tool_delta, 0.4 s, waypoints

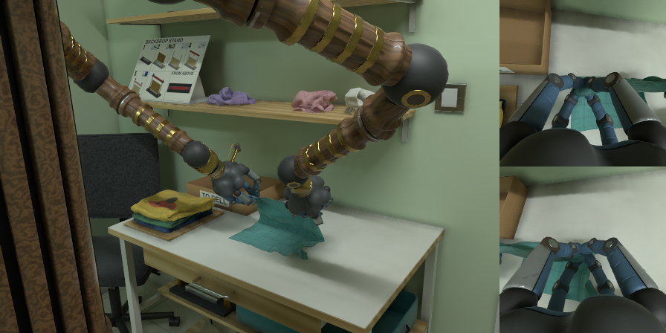R 180 503 1222, 29 67 68, 24 64 -73, 4, tips 0 -13 175, 10 -4 172, 2 10 173, -9 2 173. L -7 502 1367, 59 67 46, 76 -64 -5, 2, tips 0 11 176, 9 1 174, 0 -11 175, -11 -2 175. Base. Camera 617, -1 28 96, 100 4 0

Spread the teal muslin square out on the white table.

R494508498500500500496t500515490i479504486m498479485r520499485 L493493499500500500498t500483489i476499483m500525481r524502482 B500500500
